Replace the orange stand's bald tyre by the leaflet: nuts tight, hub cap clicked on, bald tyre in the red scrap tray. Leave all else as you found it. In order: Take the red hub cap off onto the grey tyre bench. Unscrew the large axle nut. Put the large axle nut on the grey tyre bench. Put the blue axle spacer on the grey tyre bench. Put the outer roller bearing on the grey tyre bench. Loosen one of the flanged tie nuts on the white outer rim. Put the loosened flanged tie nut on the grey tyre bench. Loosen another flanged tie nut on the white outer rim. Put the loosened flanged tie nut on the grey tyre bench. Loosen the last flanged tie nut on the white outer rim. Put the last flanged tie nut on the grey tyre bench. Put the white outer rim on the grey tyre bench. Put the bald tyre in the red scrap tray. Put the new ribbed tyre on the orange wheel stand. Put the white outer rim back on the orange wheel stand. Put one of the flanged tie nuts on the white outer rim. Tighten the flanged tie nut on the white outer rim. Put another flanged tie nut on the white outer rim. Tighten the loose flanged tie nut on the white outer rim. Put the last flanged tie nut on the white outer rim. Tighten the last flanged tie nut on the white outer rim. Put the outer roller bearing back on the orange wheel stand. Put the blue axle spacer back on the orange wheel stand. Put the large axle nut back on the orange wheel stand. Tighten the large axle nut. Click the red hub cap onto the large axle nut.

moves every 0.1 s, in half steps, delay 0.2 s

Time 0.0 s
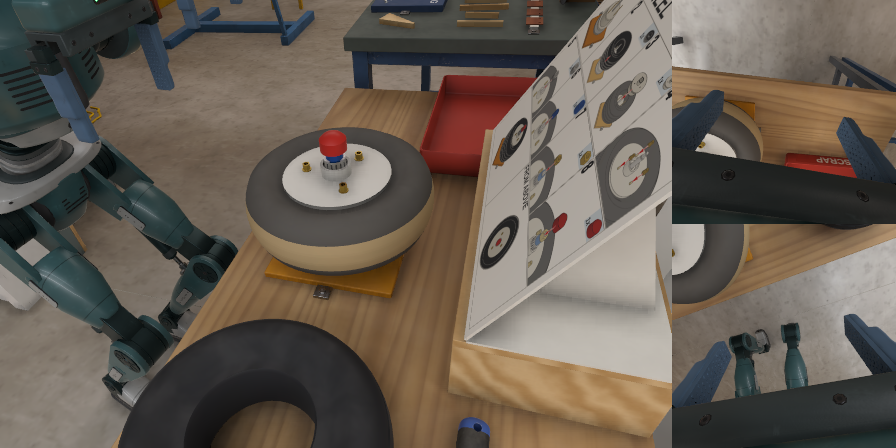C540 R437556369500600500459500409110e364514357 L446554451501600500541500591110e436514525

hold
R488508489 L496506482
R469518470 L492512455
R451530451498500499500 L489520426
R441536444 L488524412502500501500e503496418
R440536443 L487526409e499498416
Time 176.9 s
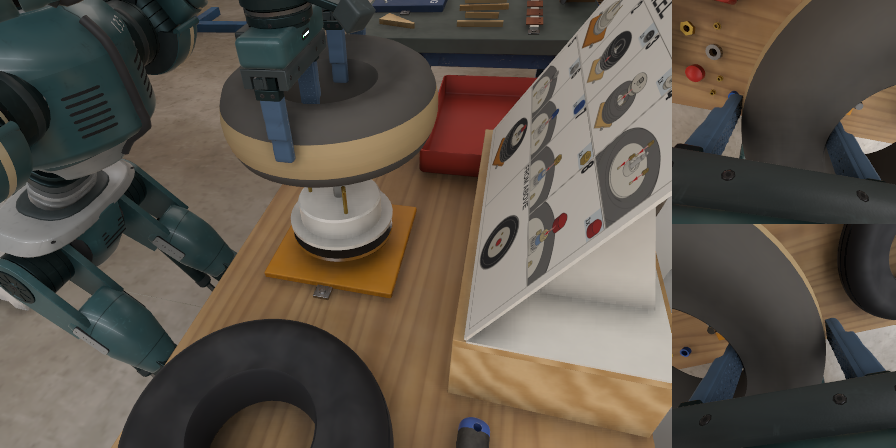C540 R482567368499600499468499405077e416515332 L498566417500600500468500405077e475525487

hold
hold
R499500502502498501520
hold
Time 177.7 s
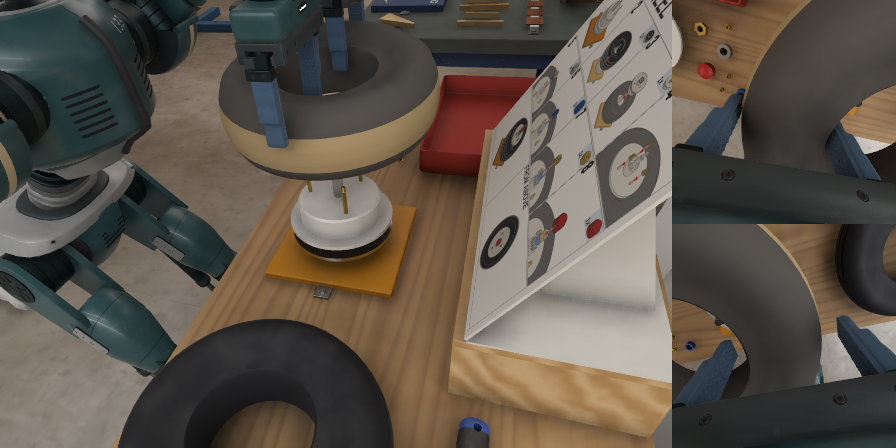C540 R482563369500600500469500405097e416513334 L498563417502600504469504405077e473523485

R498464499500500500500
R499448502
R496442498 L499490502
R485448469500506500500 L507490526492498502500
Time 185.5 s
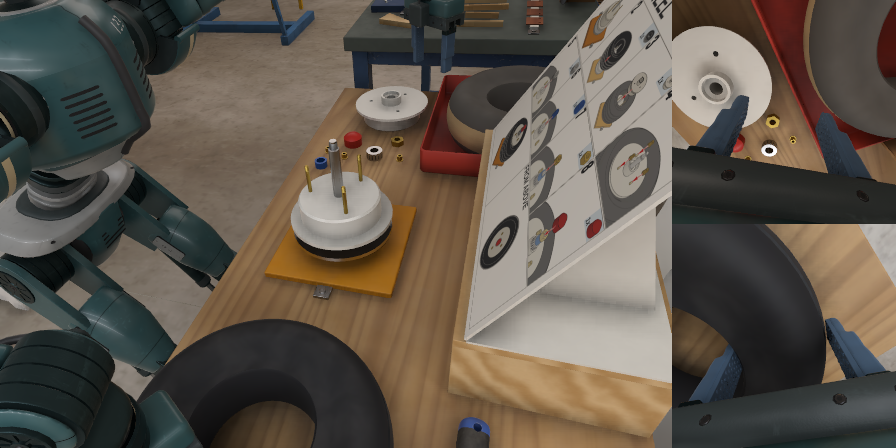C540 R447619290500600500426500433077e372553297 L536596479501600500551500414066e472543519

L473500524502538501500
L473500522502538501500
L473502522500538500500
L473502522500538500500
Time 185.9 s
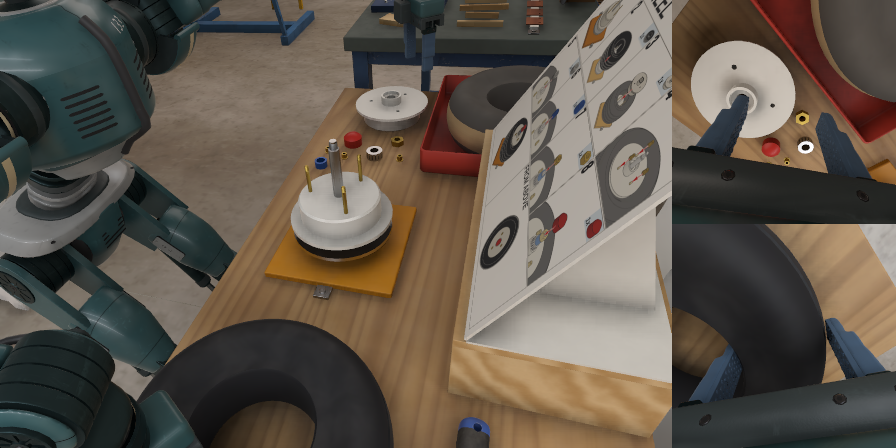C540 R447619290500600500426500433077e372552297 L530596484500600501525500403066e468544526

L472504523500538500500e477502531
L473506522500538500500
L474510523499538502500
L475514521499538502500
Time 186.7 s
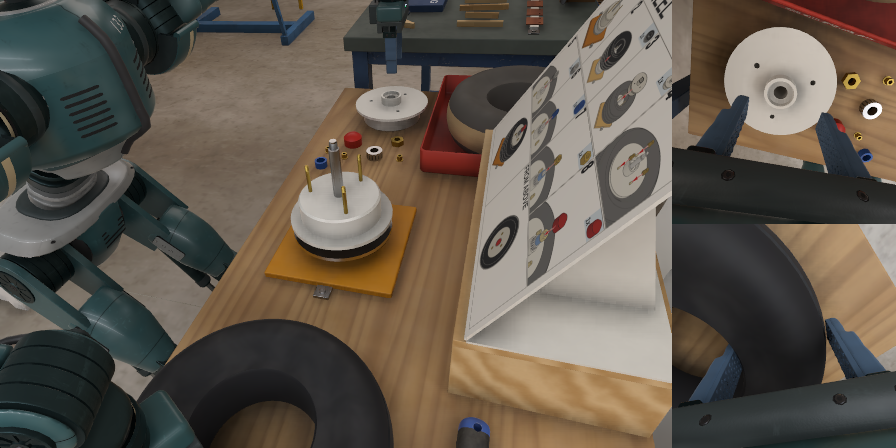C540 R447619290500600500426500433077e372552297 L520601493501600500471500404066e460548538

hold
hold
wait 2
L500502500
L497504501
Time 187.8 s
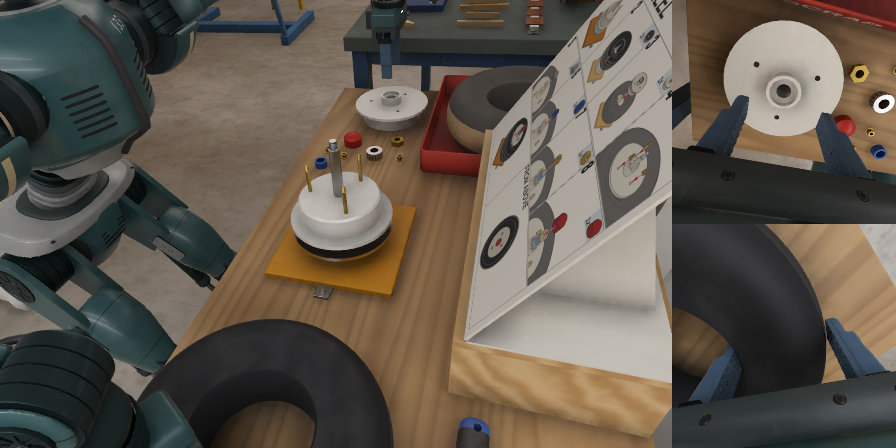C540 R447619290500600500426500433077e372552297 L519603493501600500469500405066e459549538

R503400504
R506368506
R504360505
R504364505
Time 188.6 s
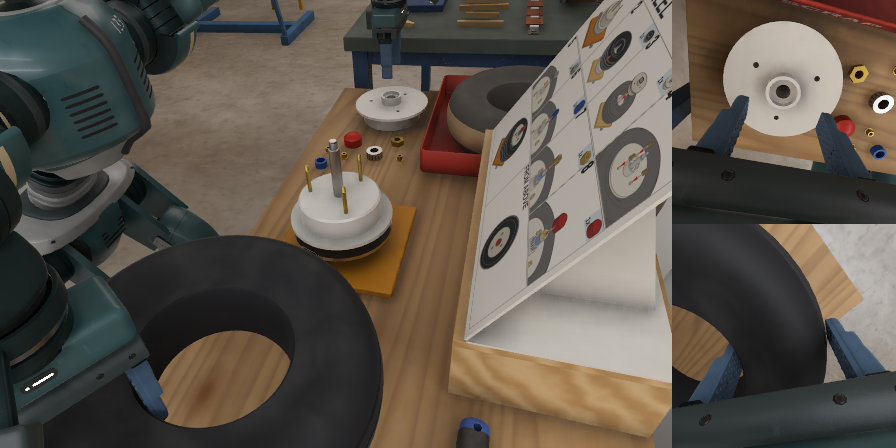C540 R446581290496600497426495433077e375544299 L519603493501600500469500405066e459549538

R513394552e516454517
R521416579e511450522
R528448601506498492500e514458521
R534472611e516470517
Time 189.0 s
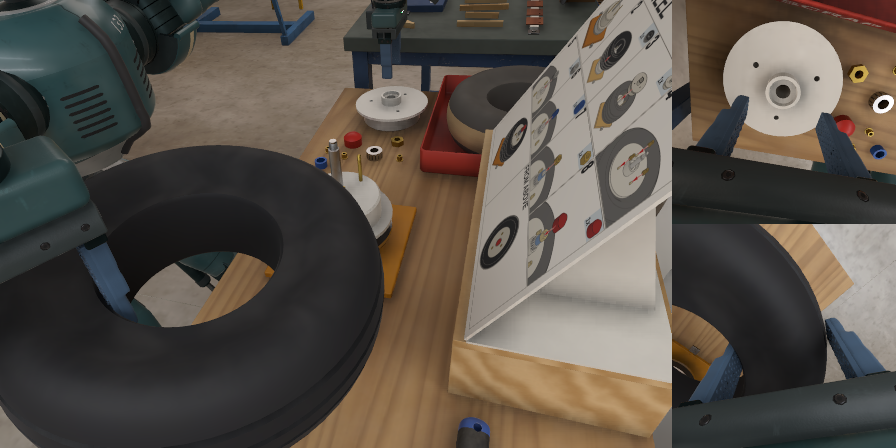C540 R449558299497600497426496433077e381532303 L519603493501600500469500405066e459549538

R534488615e521478516
R534492615e526476519
R534492615e530478520
R534490615e534476525
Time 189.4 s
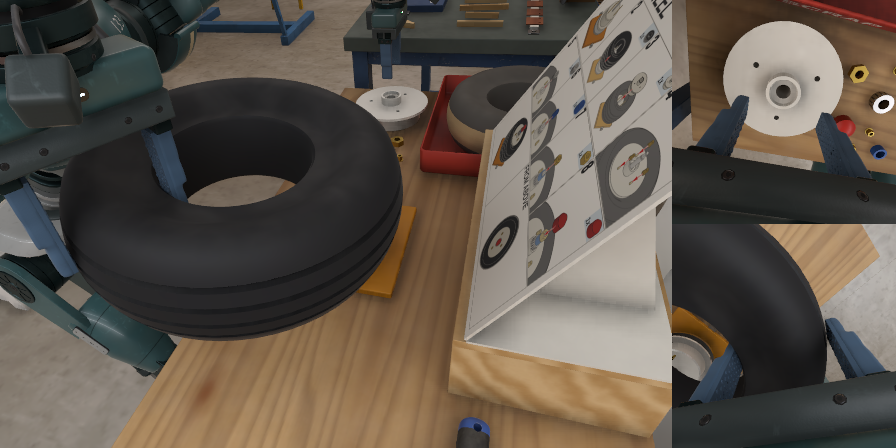C540 R455556319497600497426495433077e385526307 L519603493501600500469500405066e459549538

R534490615e539474530
R534490615e540474535
R536490616e543474539
R534492615e546476542
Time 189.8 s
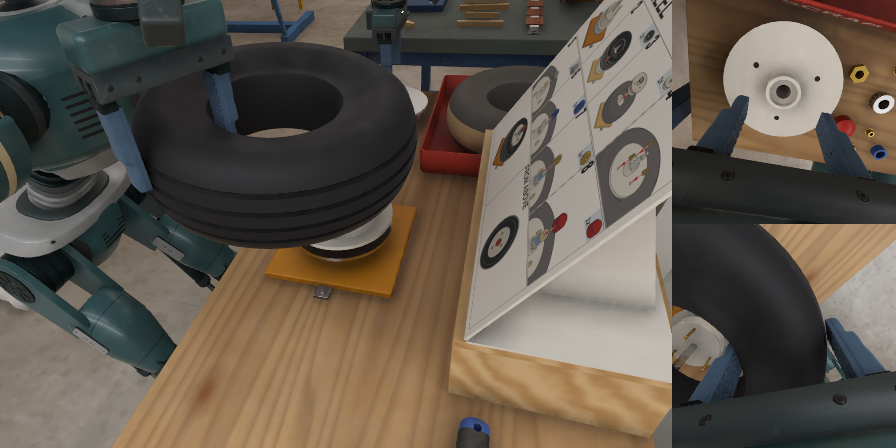C540 R461556343497600497426495433077e395520313 L519603493501600500469500405066e459549538

R535496614e546478545
R533506608e545486544
R527536582e534502525
R518564551e524520501
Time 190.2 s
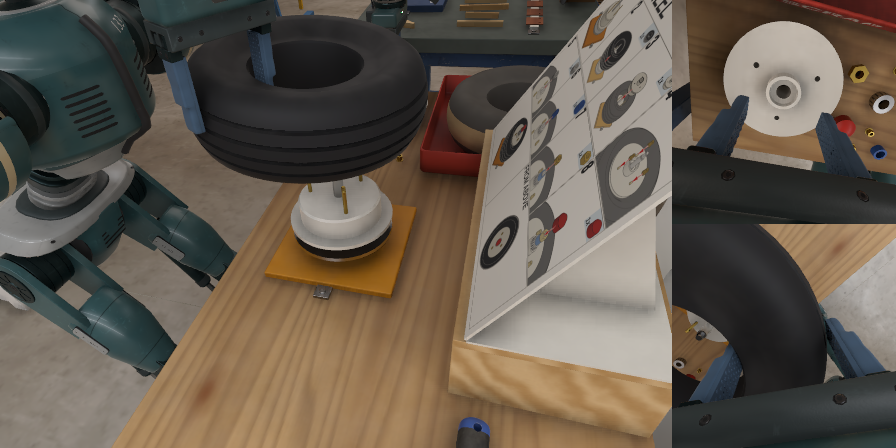C540 R467557366497600497426495433077e406514324 L519603493501600500469500405066e459549538

R510574519e517534482
R508562506e507534474
R504532500e497520476
Re491508484
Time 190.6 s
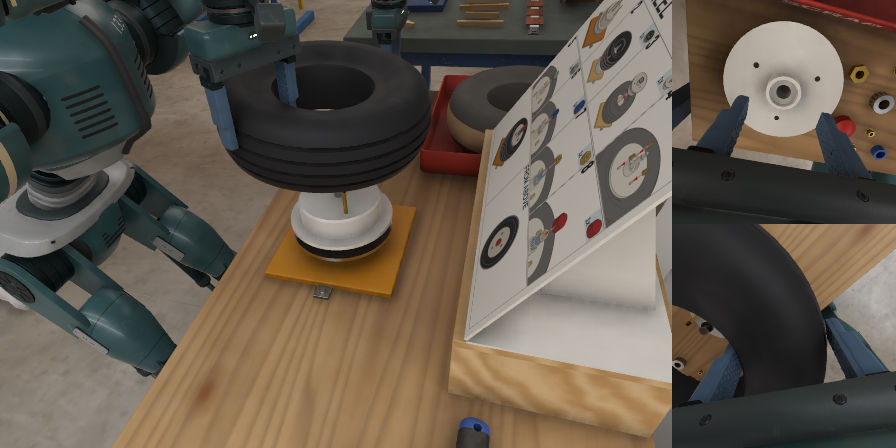C540 R470571376496600496426495433077e414516329 L519603493501600500469500405066e459549538

hold
hold
R504490502507500490500
R501490503510500490500
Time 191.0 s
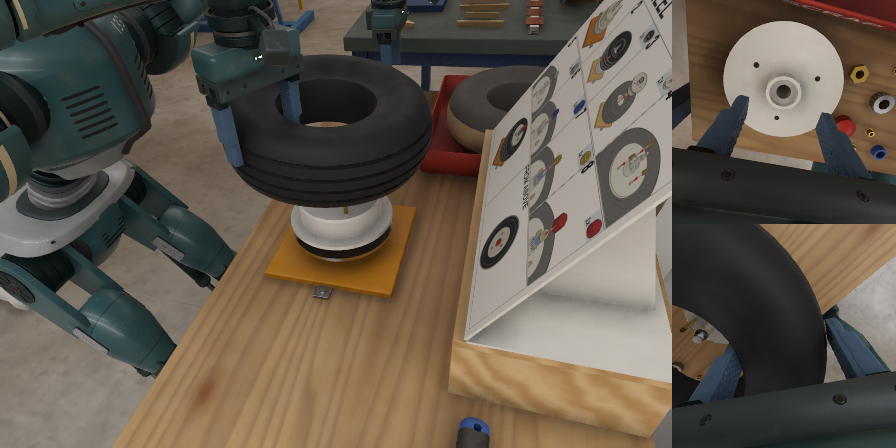C540 R470575376497600497426496433077e415519327 L519603493501600500469500405066e459549538

R501504503511500488500
R502530501
R502552501e507520490
R502562501e512520495
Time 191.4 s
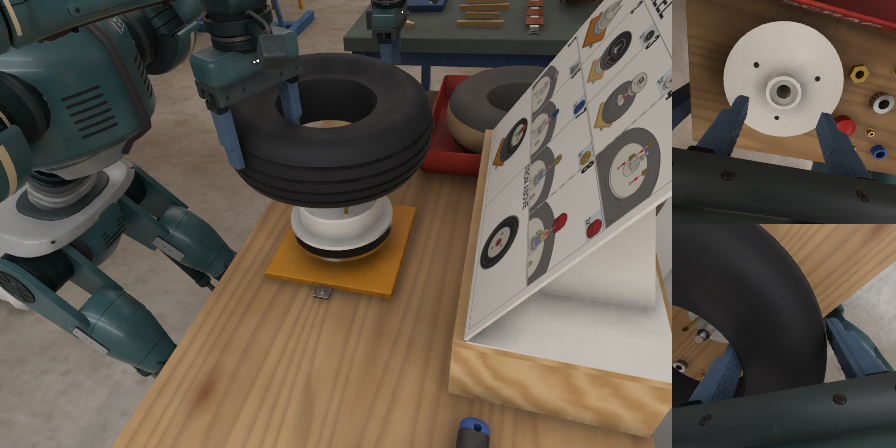C540 R470576376500600499426499433077e414519326 L519603493501600500469500405066e459549538

R503560504
R501558503
R502556501
R501554503
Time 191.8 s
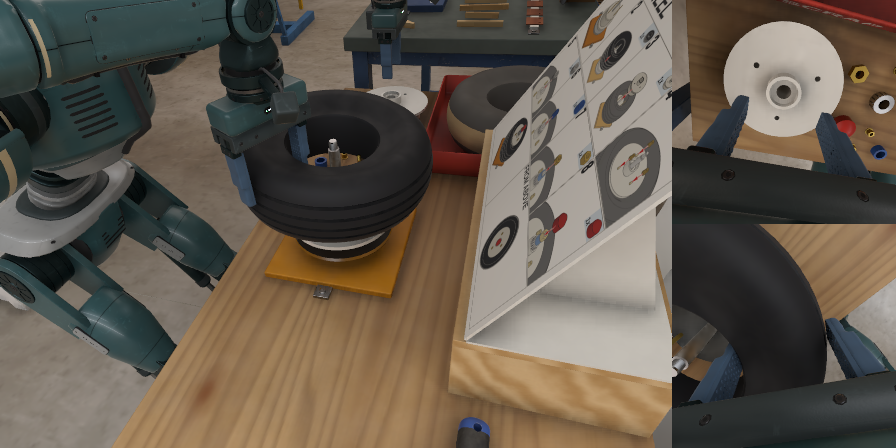C540 R470593376499600499426499433077e417525324 L519603493501600500469500405066e459549538

R502550501
R499542502
R501522503
hold
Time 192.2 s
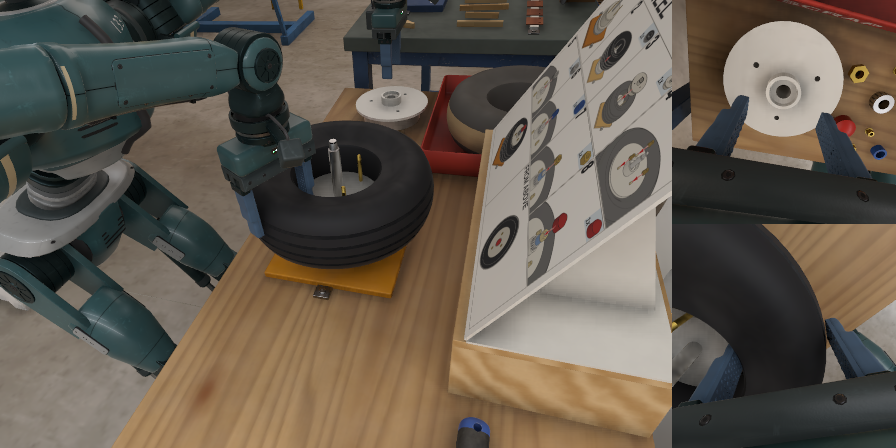C540 R470604375500600499426499433077e419529323 L519603493501600500469500405066e459549538

hold
hold
R501504503502500501520
hold
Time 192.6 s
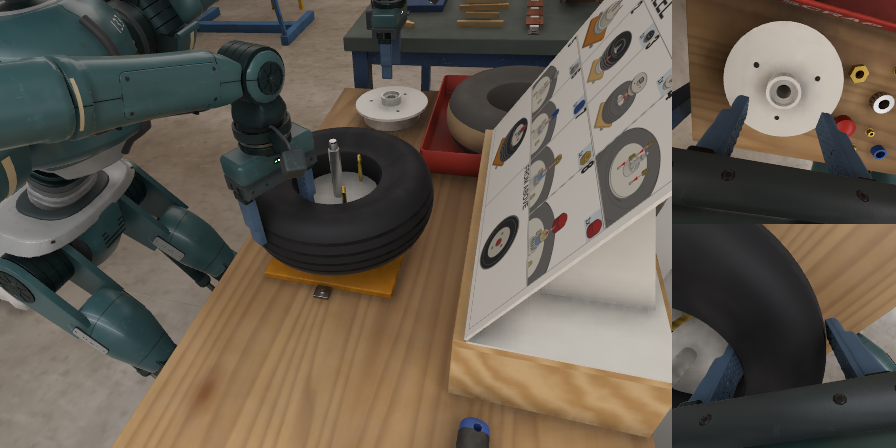C540 R470606376500600500426500433077e420531323 L519603493501600500469500405066e459549538

hold
hold
hold
hold
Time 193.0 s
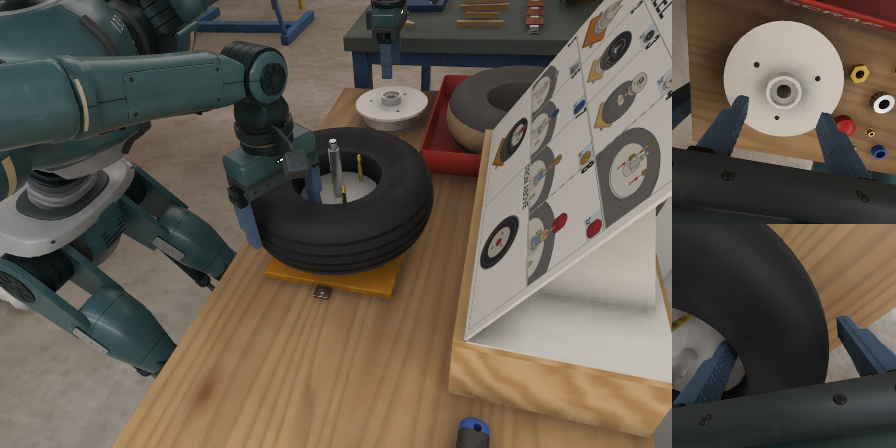C540 R470606376500600500426500433097e421531323 L519603493501600500469500405066e459549538

R500488500 L500514500500500500495
R498466499e491480504 L497536501
R500446500 L497556501500498500500
R500434500 L497564501
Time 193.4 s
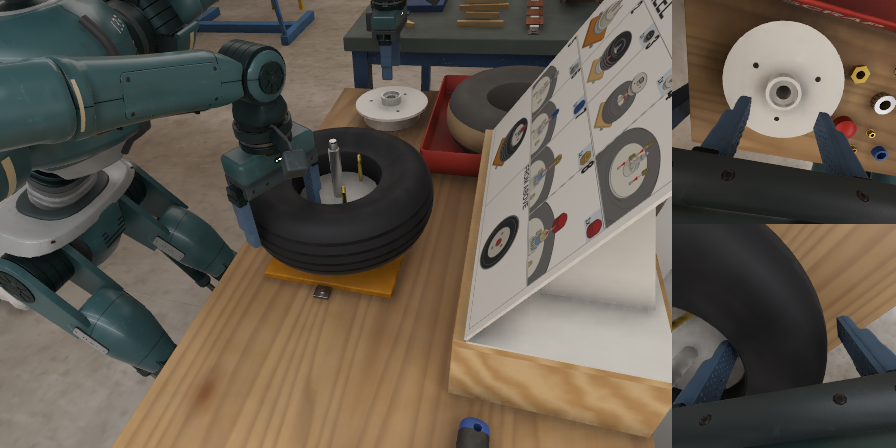C540 R470605376500600500426500433097e420531323 L519605493501600500469500405061e459549539

R497426489 L500560500
R493420471 L500550500
R491430445 L500534500500500500460
R487452423e450494467 L500514500500500500460
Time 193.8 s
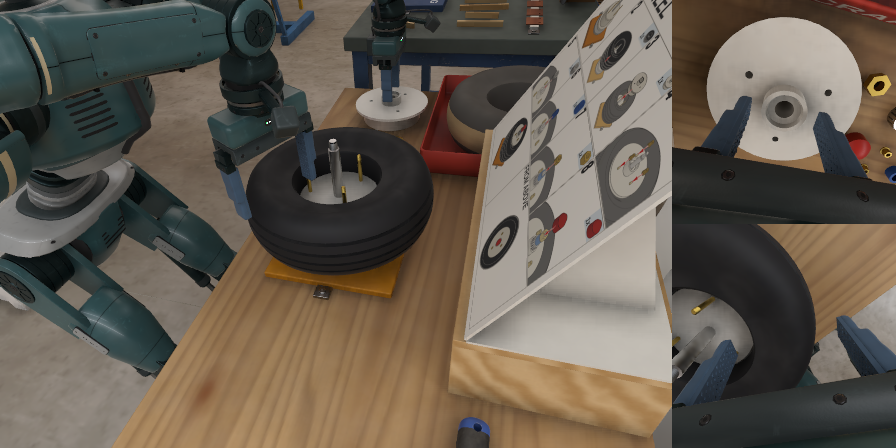C540 R470588373500600500426501433097e415525322 L519618493501600500470500405061e460554539

R483470407e445502462 L500502500500500500460
R483474403 L500498500500500500460
R484474401 L500498500500500500490
R484476401 L500498500500500500490
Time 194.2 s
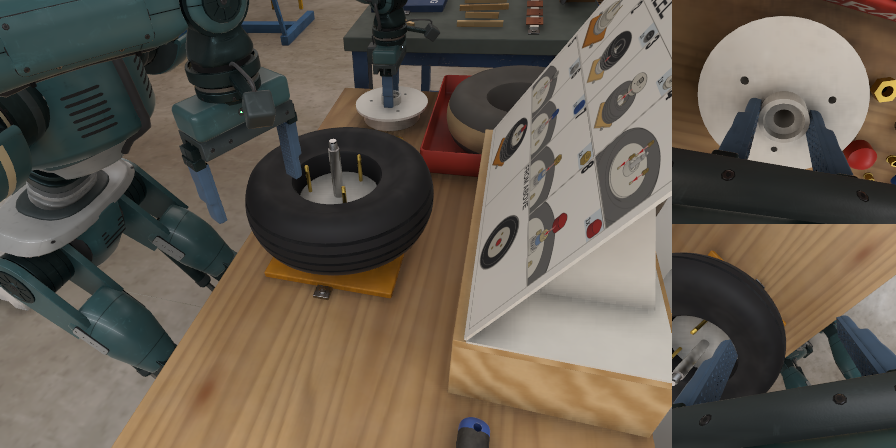C540 R467580358500600501426501433097e407524316 L519620493501600500470500405044e460554539

R483476403 L500498500500500500490
R484474406e458508480
R486476411
R486478420
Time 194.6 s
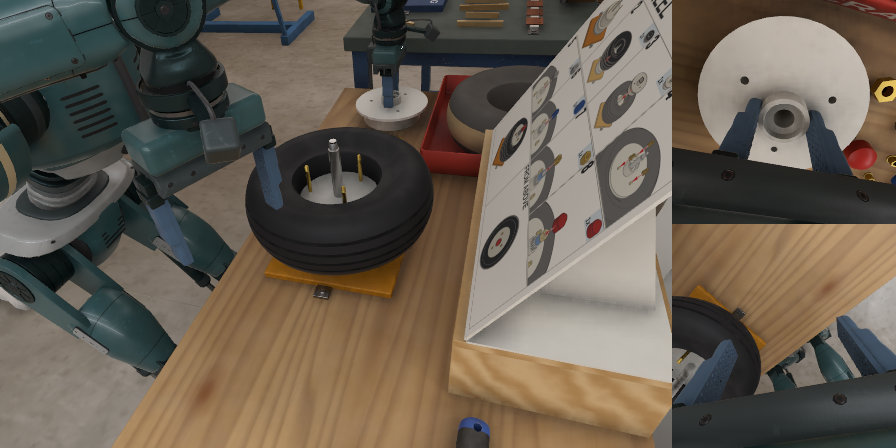C540 R464575335500600501426501433097e394529308 L519620493501600500470500405044e460554539

R489486440
R494492472
hold
hold
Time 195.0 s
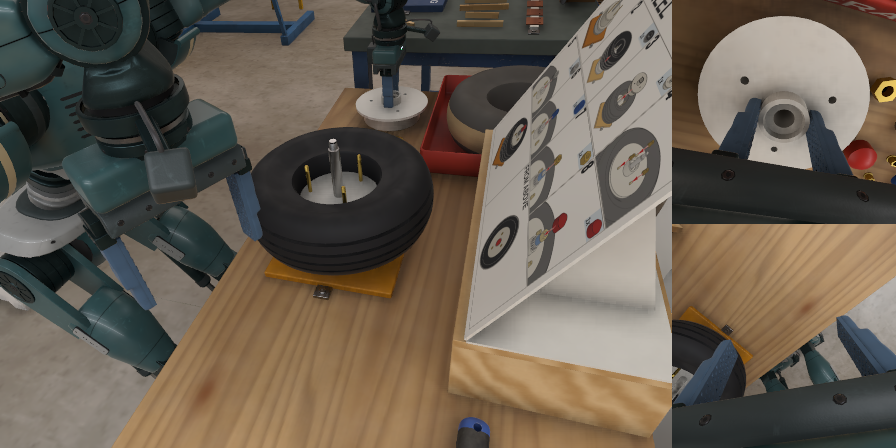C540 R462571323500600501426501433097e390530306 L519620493501600500470500405044e460554539

hold
hold
hold
R504500502
hold
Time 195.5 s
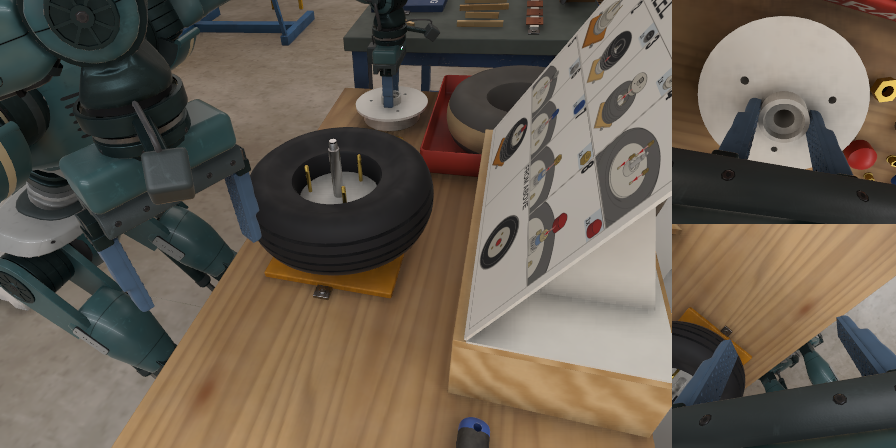C540 R462571323500600500426500433097e390530306 L519620493501600500470500405044e460554539

hold
hold
L500462500e498484499
L499426497e496474500
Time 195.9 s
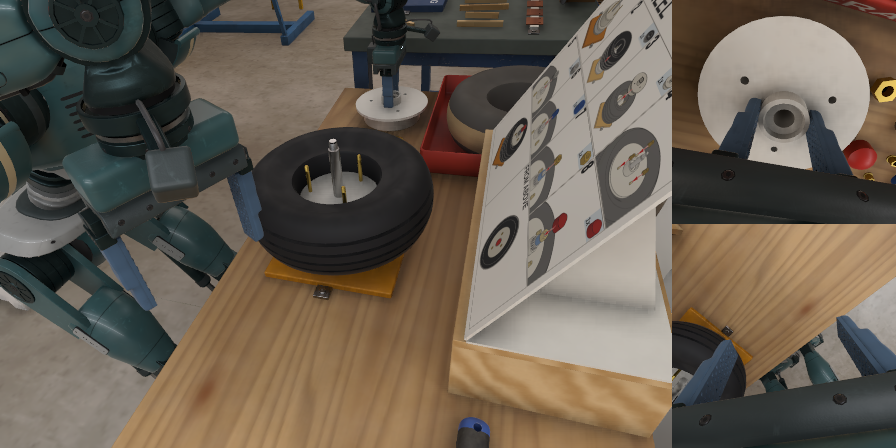C540 R462571323500600500426500433097e390530306 L519620493501600500470500405044e460554539

R498500499 L498398487
L492394473
L486402450
L479420428
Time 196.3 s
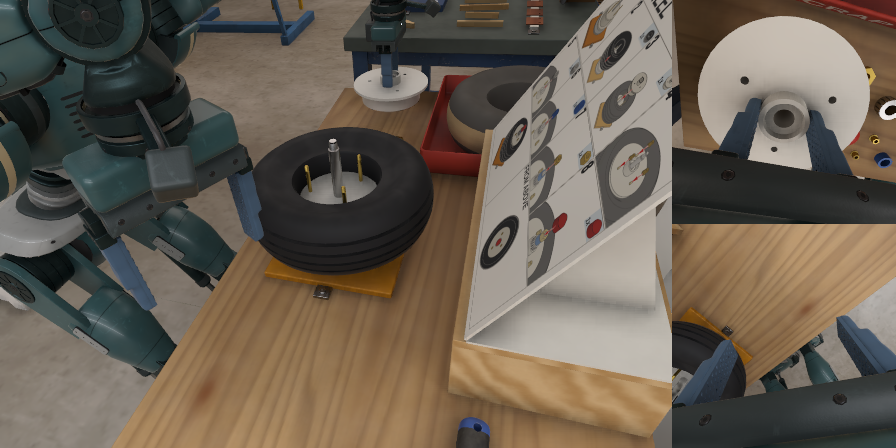C540 R462571323500600500426500433097e390530306 L518603491500600500470500405044e459549538

L474440412
L470454403e527462453
L469460400e528460447
L470460398e528464443
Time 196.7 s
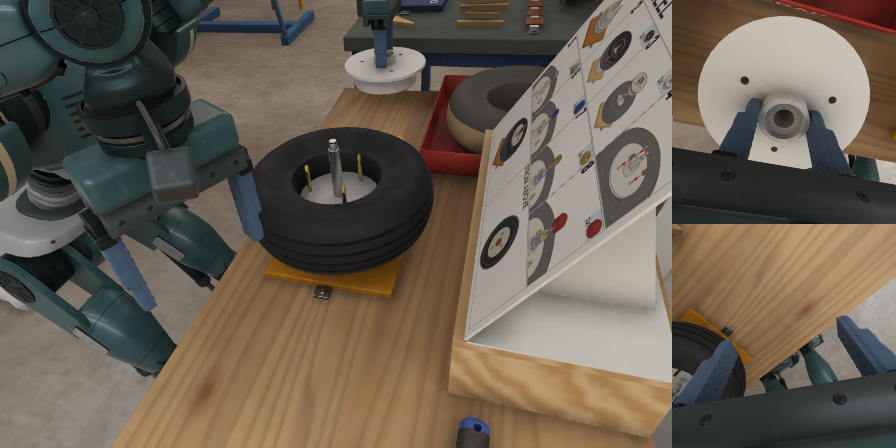C540 R462571323500600500426500433097e390530306 L514591476500600500470500405044e463544533

L470462398e527466435
L470462398e525466432
L469462400e522466428
L469460400e520468424
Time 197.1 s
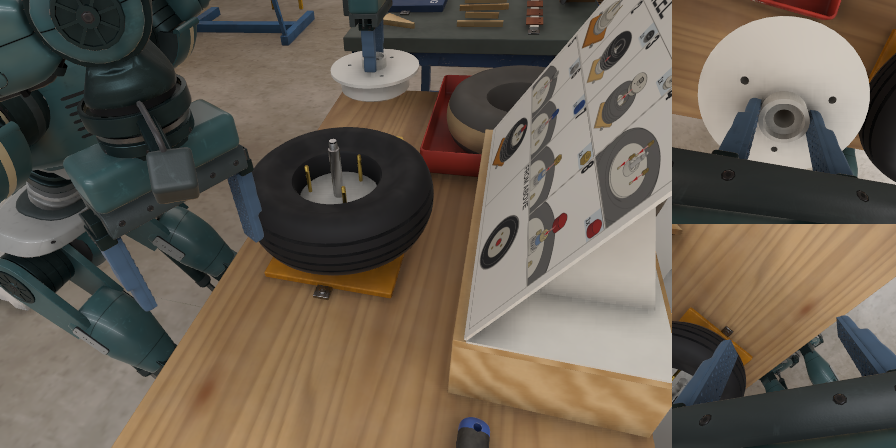C540 R462572323500600500426500433097e390530306 L507582452500600500470500405044e470534517

L470462398e516468418
L470462398e511470415
L470462398e506472412
L469462400e500474410
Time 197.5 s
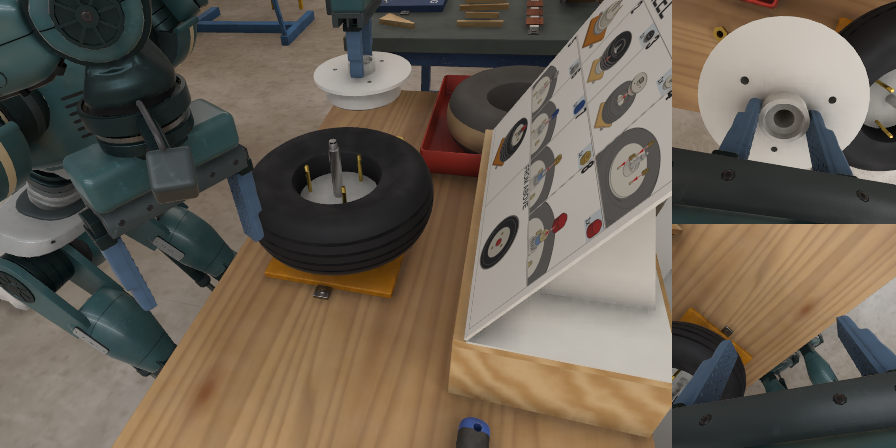C540 R462571323500600500426500433097e390530306 L502576433500600500470500405044e473529505

L469460400e495476407
L471462401e490478404
L471462401
L471470405
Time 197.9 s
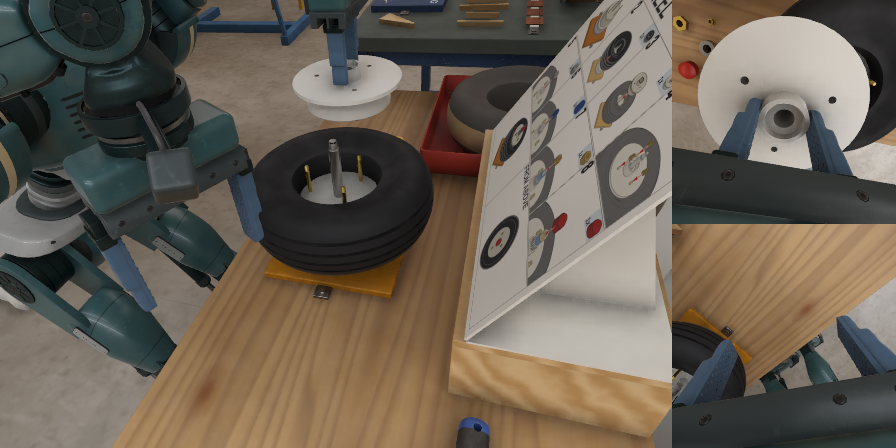C540 R462571323500600500426500433097e390530306 L496568412500600500470500405044e474524486

L476502426
L485532451
L496540478
R500500500 L499532493
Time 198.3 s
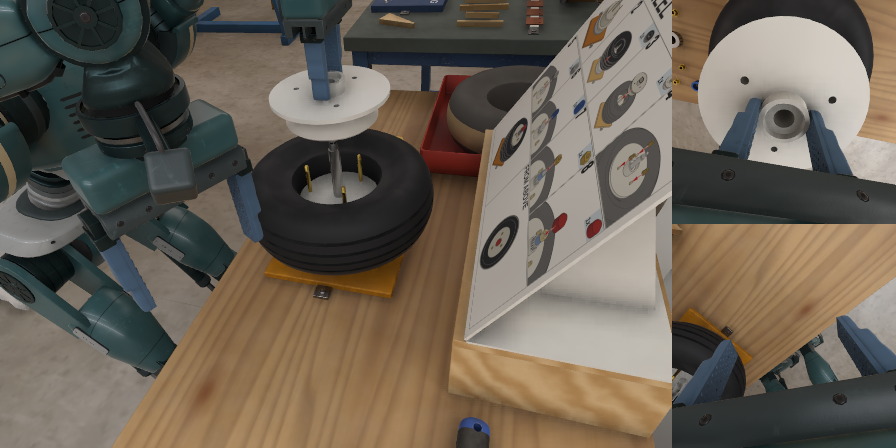C540 R462571323500600500426500433097e390530306 L490568393501600500469500405044e471523465

L499522502
L499516502
L501508503
L500502500
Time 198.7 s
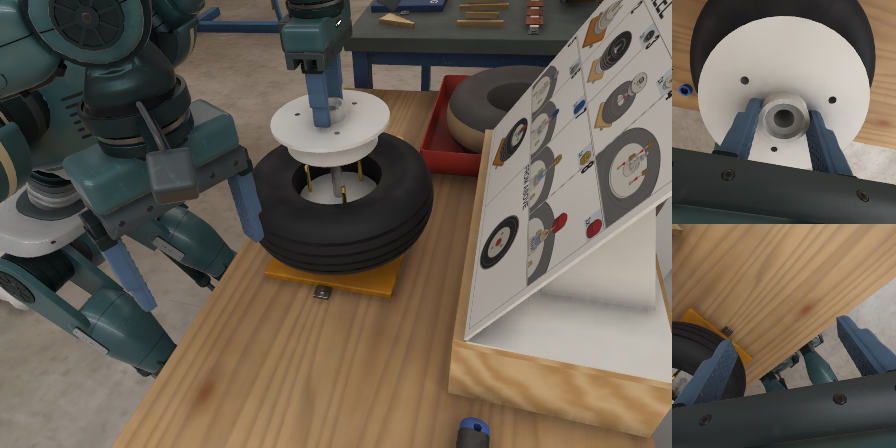C540 R462571323500600500426500433097e390530306 L490573392501600500469500405044e472525465

hold
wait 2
L499502502
L499508502
hold
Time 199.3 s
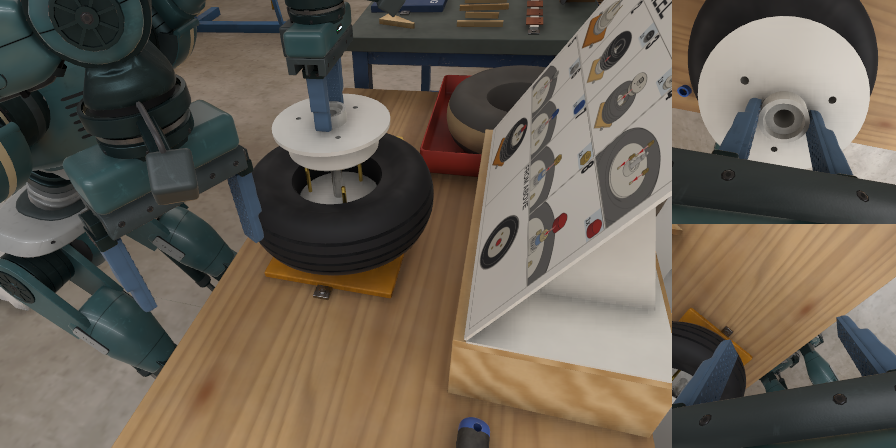C540 R462571323500600500426500433097e390530306 L490574392500600500470500405044e473526466

hold
hold
L500516500
L500534500
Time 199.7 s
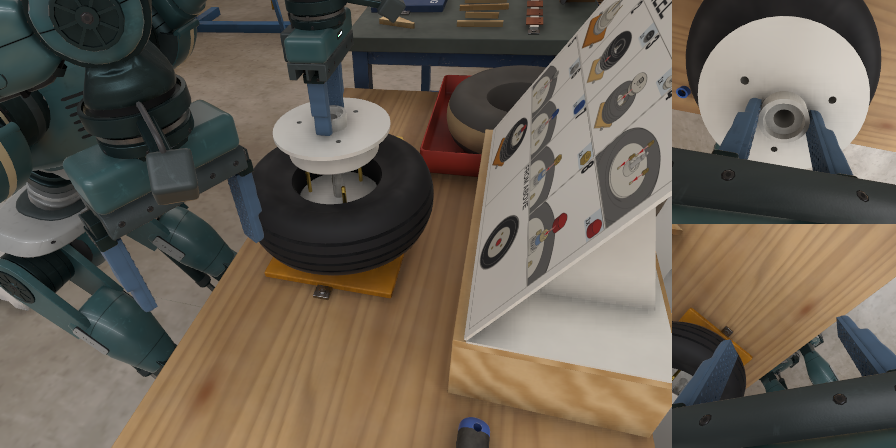C540 R462571323500600500426500433097e390530306 L490576393500600500470500405044e473526466

L500540500
L500530500
L498516499
hold
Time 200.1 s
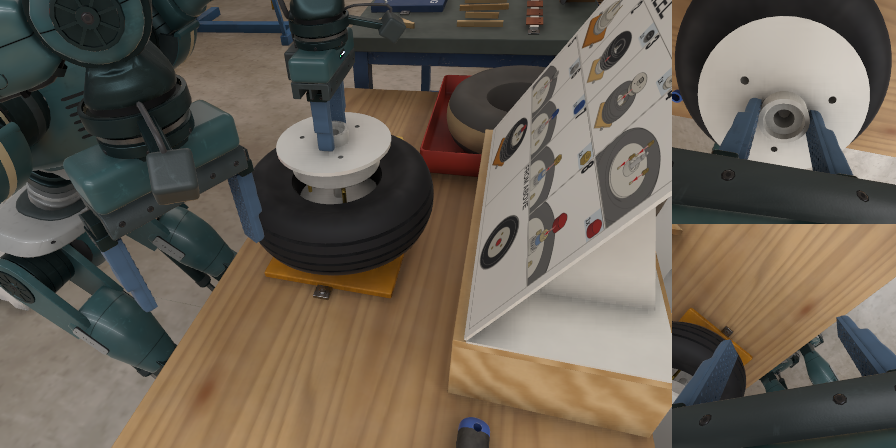C540 R462571323500600500426500433097e390530306 L490582393501600500470500405044e474529466

hold
L499496502
L499498502
L500514500
L500530500
